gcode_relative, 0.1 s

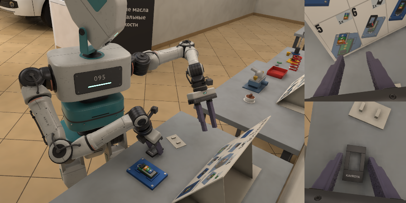R 330 182 19, -12 44 -89, 97 26 0, 54. L 422 399 132, 57 0 -82, 0 -100 0, 47. Base. Camera 1034 -312 788, -72 47 -52, 51 86 7

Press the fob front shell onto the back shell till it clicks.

T1 G91 G1 X0.0 Y0.0 Z0.0 A0.0 B0.0 C0.0 S15.9
